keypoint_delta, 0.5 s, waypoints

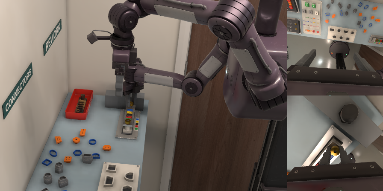R 15 1063 1730, 0 100 0, 77 0 64, 24. L -27 617 1119, 0 100 0, 1 0 100, 110. Base. Camera 1138, 4 51 86, 100 -7 0

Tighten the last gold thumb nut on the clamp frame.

R501501500490500492508500507 L500500500 B500500500
